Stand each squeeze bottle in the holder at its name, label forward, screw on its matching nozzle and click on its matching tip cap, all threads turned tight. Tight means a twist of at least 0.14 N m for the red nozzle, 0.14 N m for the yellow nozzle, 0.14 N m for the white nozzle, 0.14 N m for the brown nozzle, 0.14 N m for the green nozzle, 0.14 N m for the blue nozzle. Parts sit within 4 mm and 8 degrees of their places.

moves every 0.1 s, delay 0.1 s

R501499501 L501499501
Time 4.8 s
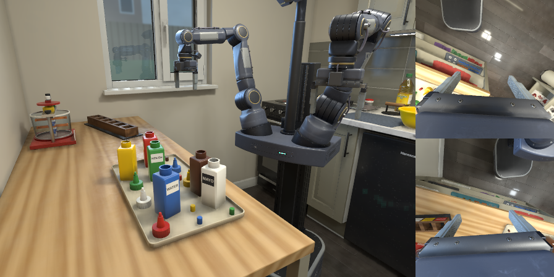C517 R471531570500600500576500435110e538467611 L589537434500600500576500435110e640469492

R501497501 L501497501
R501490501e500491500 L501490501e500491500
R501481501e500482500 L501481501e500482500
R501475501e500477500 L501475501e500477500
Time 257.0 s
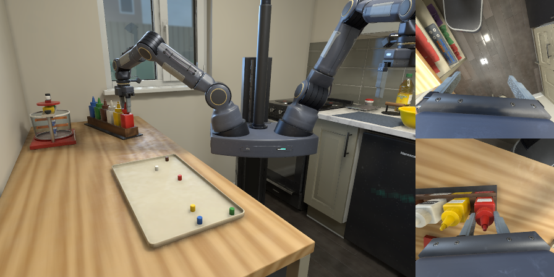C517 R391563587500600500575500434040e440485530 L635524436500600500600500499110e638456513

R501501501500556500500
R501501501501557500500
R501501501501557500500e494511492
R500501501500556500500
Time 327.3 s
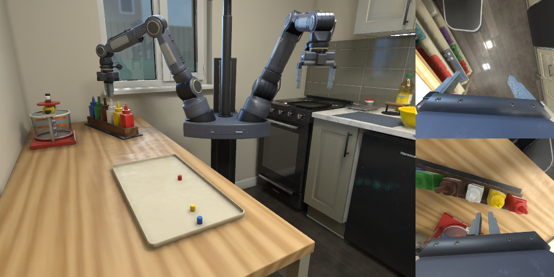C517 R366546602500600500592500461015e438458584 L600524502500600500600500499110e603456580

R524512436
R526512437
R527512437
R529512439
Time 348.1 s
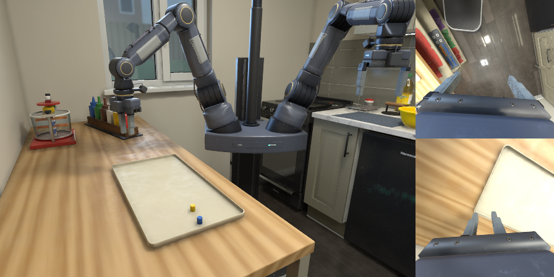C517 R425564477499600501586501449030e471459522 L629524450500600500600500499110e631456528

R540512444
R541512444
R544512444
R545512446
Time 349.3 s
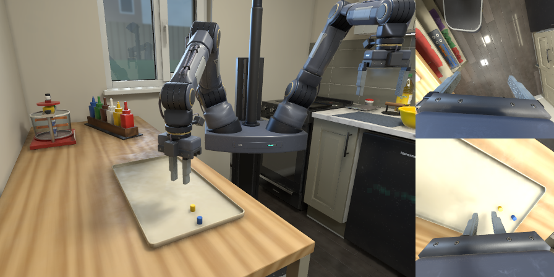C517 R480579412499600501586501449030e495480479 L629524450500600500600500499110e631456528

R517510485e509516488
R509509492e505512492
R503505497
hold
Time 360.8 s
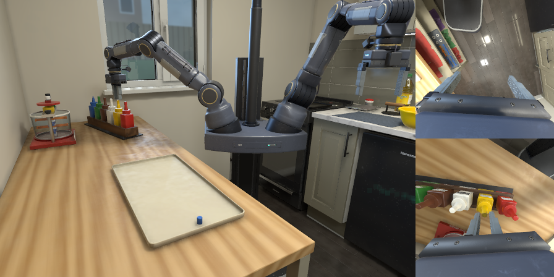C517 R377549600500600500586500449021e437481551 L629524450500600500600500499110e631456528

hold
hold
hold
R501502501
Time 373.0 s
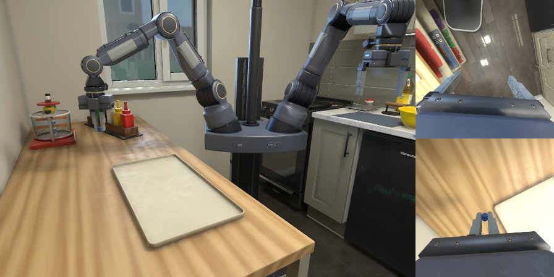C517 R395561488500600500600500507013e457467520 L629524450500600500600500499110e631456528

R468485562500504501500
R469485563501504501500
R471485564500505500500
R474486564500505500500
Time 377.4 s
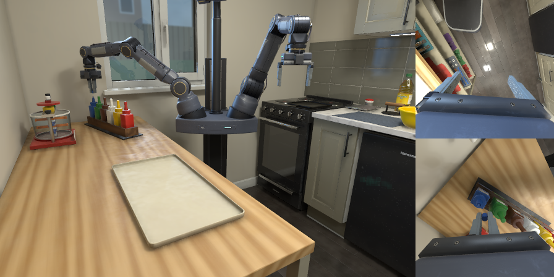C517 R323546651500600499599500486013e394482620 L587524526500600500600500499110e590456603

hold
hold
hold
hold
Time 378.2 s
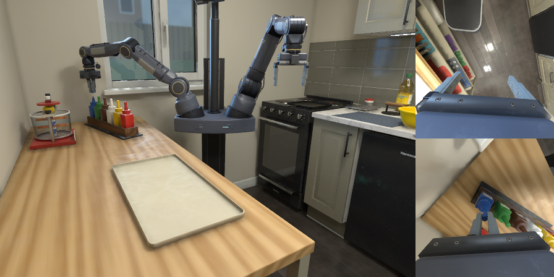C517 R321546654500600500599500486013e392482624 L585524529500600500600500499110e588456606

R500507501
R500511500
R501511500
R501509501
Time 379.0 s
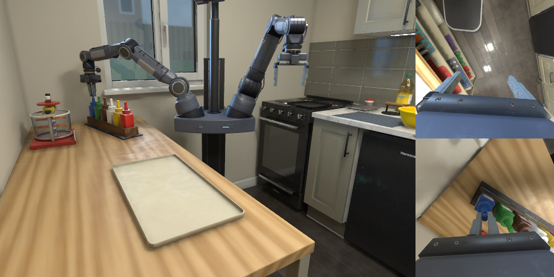C517 R320552654500600500599500486013e391483623 L585524529500600500600500499110e588456606

hold
R501501501
R501503501501500501500
R501503501
R501500501500500500500
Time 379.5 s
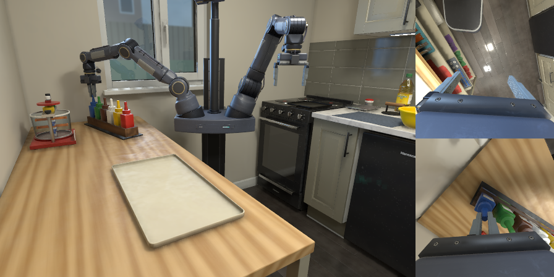C517 R320553654500600500599500486013e391483623 L585524529500600500600500499110e588456606

hold
hold
R501499500500500500510
R501499500500500500508
hold
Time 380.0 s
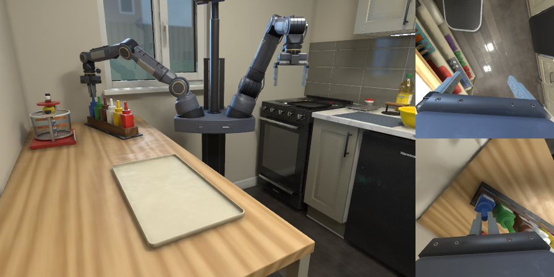C517 R320553654500600500599500486013e391483623 L585524529500600500600500499110e588456606

hold
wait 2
R501498501
R501493501
R501488501
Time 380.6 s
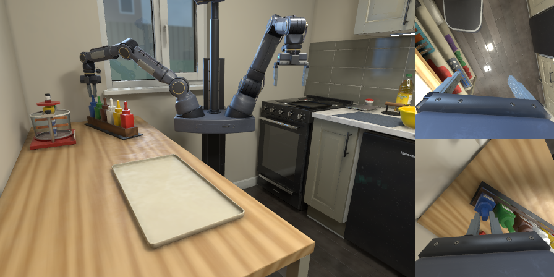C517 R320553654500600500599500486021e391483623 L585524529500600500600500499110e588456606

R502488501
R501490501
hold
hold
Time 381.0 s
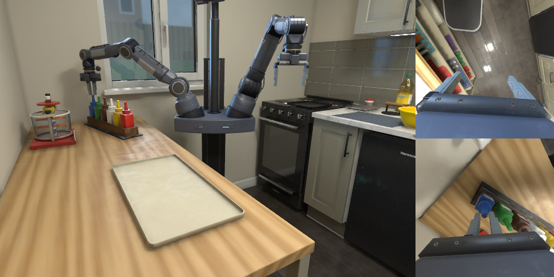C517 R320549654500600500599500486021e392483623 L585524529500600500600500499110e588456606

hold
R501499500500500501479
hold
R502498501500500500500
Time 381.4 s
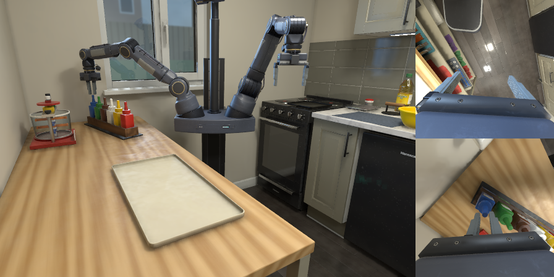C517 R320549654499600500599501486021e392482623 L585524529500600500600500499110e588456606

R502499501
hold
hold
R501500501
R501503501
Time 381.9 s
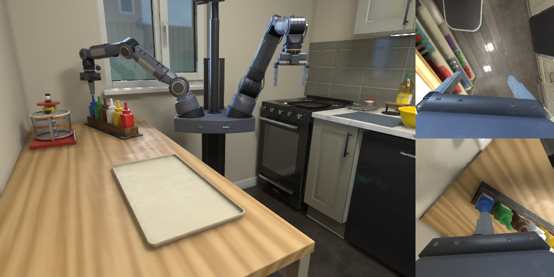C517 R320549654500600500599500486000e392482623 L585524529500600500600500499110e588456606

R501505501
R501505500
R501506500
R501508500
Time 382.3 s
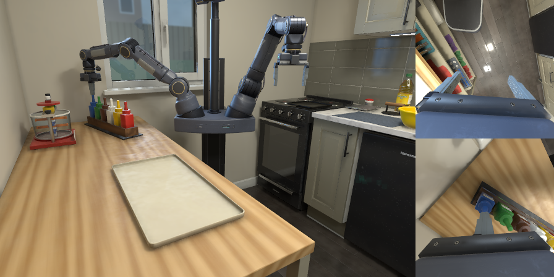C517 R320550654500600500599500486000e392482623 L585524529500600500600500499110e588456606

R501511500
R501513500
R501515500
R500517500
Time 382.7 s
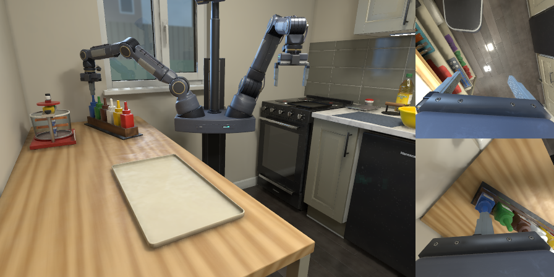C517 R320550654499600501599501486000e392482623 L586524529500600500600500499110e588456606

R500519500
R500521500
R499501500500500499500 L498499501
hold
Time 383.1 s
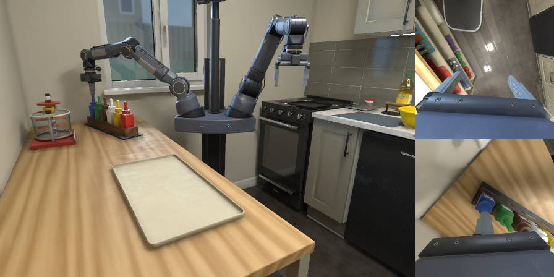C517 R320550654498600501599502486000e392482623 L586525529500600500600500499110e588456606

R499501501
hold
hold
hold
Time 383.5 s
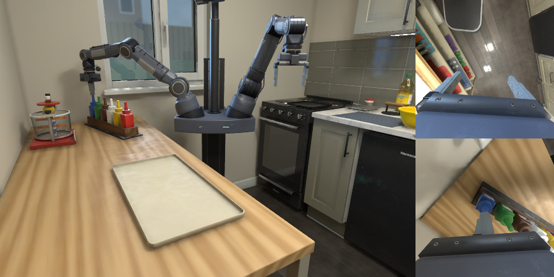C517 R320550654499600501599501486000e392482623 L585524529500600500600500499110e588456606

R502497501499500499500
R502493501
hold
R501496500
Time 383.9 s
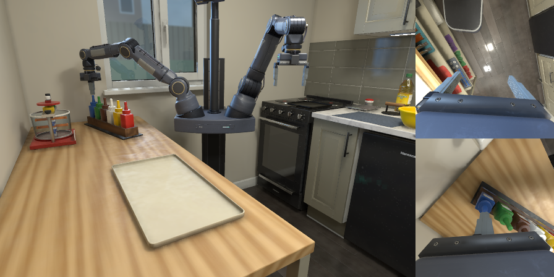C517 R320549654500600500599500486000e392482624 L585524529500600500600500499110e588456606

hold
hold
R501492501500500500540
R502484501500500500540
R507473500500500500540
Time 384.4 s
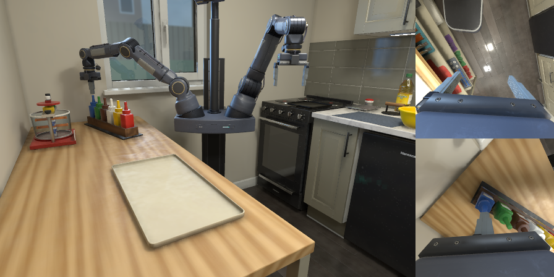C517 R320547654500600500599500486000e392482624 L585524529500600500600500499110e588456606

R515467498500500500540
R529469495500500500540
R541479492500500500534
R543487492
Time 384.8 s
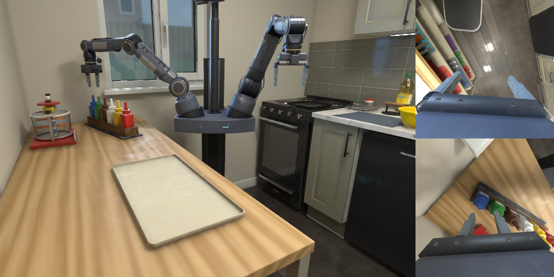C517 R326536653500600500599500486051e398475622 L585524529500600500600500499110e588456606

R538492493
R526496496
R516497498
R507499500
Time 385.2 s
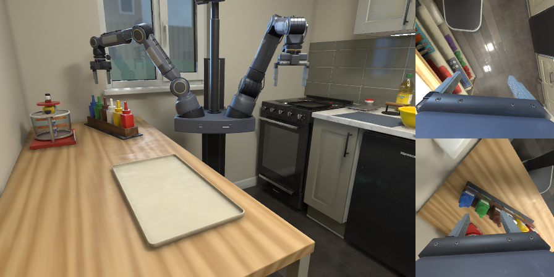C517 R341532649499600500599501486070e413463620 L585524529500600500600500499110e588456606

R503499500
hold
hold
hold
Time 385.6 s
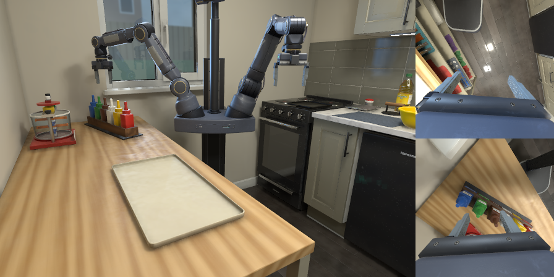C517 R342532649500600500599500486070e414462620 L585524529500600500600500499110e588456606

hold
hold
hold
hold
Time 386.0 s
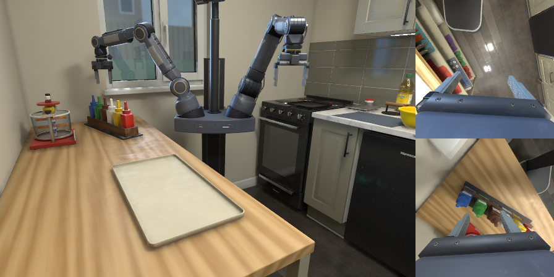C517 R342532649500600500599500486070e414462620 L585524529500600500600500499110e588456606

hold
hold
hold
hold
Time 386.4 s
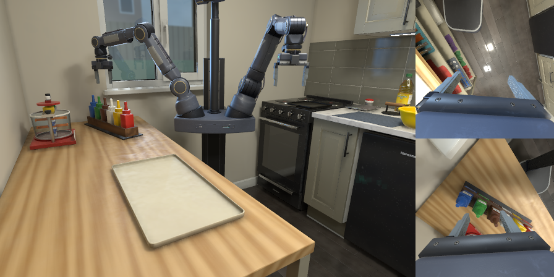C517 R342532649500600500599500486070e414462620 L585524529500600500600500499110e588456606

done
